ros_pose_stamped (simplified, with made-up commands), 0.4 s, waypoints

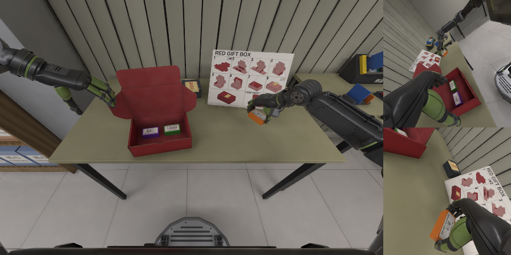R 561 -305 889, 13 -17 -98, 80 60 0, 74, tips 15 1 124, 21 90 126, 4 90 125, -13 90 122, -27 84 111. L 428 299 1052, 4 -13 -99, -21 97 -14, 89, tips 15 5 124, 21 -99 125, 4 -99 125, -13 -99 121, -27 -97 106. Base. Head 0 49. Camera 100 0 1332, 66 0 -75, 0 -100 0
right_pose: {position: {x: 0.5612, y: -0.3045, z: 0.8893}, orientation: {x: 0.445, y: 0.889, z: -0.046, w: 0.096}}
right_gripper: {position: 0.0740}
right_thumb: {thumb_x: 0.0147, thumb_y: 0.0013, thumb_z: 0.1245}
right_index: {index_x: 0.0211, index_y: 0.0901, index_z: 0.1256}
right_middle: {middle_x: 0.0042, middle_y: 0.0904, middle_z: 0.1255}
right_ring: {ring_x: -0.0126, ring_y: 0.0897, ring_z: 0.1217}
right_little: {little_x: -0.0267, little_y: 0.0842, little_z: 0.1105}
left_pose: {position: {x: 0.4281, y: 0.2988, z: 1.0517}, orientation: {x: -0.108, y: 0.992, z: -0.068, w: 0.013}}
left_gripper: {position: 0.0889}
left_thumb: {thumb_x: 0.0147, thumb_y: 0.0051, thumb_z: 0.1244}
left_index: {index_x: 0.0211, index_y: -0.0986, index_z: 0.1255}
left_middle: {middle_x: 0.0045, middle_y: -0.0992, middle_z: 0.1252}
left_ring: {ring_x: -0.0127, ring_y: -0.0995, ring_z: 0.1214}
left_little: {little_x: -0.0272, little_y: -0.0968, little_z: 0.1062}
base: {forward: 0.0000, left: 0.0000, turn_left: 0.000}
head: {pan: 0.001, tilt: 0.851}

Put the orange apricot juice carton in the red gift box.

right_pose: {position: {x: 0.5291, y: -0.1610, z: 0.9073}, orientation: {x: 0.294, y: 0.950, z: -0.029, w: 0.103}}
right_gripper: {position: 0.0590}
right_thumb: {thumb_x: 0.0144, thumb_y: 0.0124, thumb_z: 0.1248}
right_index: {index_x: 0.0210, index_y: 0.0836, index_z: 0.1258}
right_middle: {middle_x: 0.0042, middle_y: 0.0876, middle_z: 0.1254}
right_ring: {ring_x: -0.0125, ring_y: 0.0880, ring_z: 0.1217}
right_little: {little_x: -0.0277, little_y: 0.0877, little_z: 0.1094}
left_pose: {position: {x: 0.4282, y: 0.2991, z: 1.0513}, orientation: {x: -0.109, y: 0.992, z: -0.068, w: 0.013}}
left_gripper: {position: 0.0901}
left_thumb: {thumb_x: 0.0147, thumb_y: 0.0050, thumb_z: 0.1243}
left_index: {index_x: 0.0211, index_y: -0.0985, index_z: 0.1255}
left_middle: {middle_x: 0.0045, middle_y: -0.0995, middle_z: 0.1252}
left_ring: {ring_x: -0.0127, ring_y: -0.0991, ring_z: 0.1213}
left_little: {little_x: -0.0277, little_y: -0.0989, little_z: 0.1050}
head: {pan: 0.003, tilt: 0.851}
